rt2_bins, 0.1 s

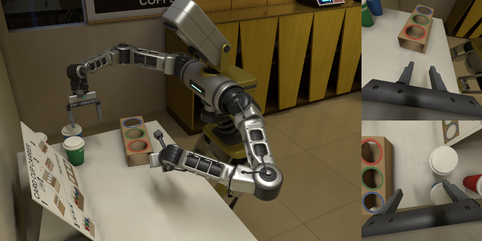R 509 -217 141, 1 28 -96, 100 3 2, 102. L 325 107 96, -11 -76 -63, -99 16 -1, 40. Base. Camera 729 1030 854, -40 -76 -50, -88 47 0

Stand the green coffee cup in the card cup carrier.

0 143 139 127 123 129 130 18 128 128 128 128 128 128 162 128 128 128
